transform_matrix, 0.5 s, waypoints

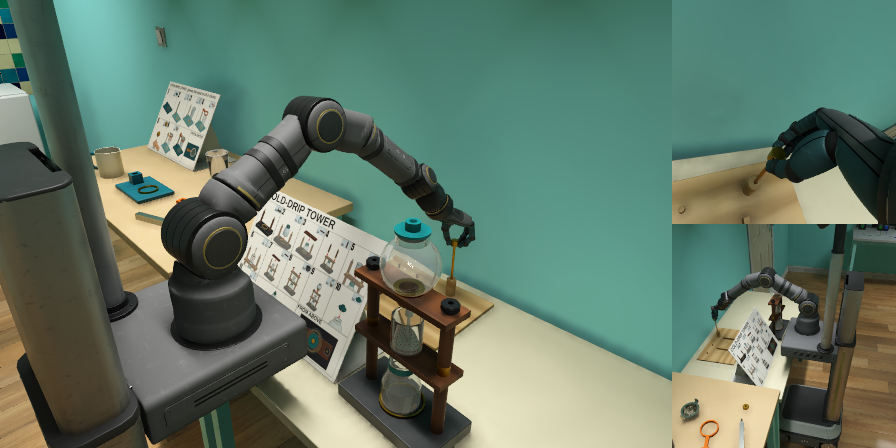R 669 -44 160, 19 20 -96, 71 -70 0, 12, tips 13 26 105, 18 51 106, 3 51 105. Base. Camera -220 -625 708, 59 68 -44, 75 -66 -1
matrix: 0.673 0.714 0.193 0.669 0.686 -0.700 0.198 -0.044 0.276 -0.001 -0.961 0.160; gripper: 0.012; thumb: 0.013 0.026 0.105; index: 0.018 0.051 0.106; middle: 0.003 0.051 0.105
base: 0.000 0.000 0.000

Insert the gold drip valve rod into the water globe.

matrix: 0.681 0.706 0.196 0.669 0.677 -0.709 0.200 -0.044 0.280 -0.004 -0.960 0.195; gripper: 0.000; thumb: 0.014 0.040 0.100; index: 0.017 0.042 0.103; middle: 0.003 0.048 0.104
base: -0.001 -0.001 0.000
